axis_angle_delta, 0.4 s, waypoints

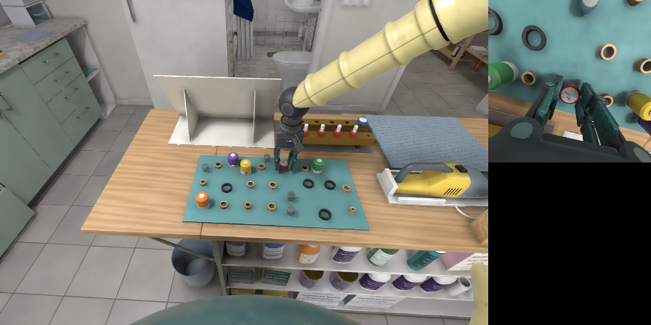R 691 -163 44, 0 0 -100, 7 100 0, 33. Base. Camera 131 -4 622, 70 -3 -72, -4 -100 0

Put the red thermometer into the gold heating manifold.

position: 0.0 0.0 2.2; gripper: 0.0
base: 0.0 0.0 0.0
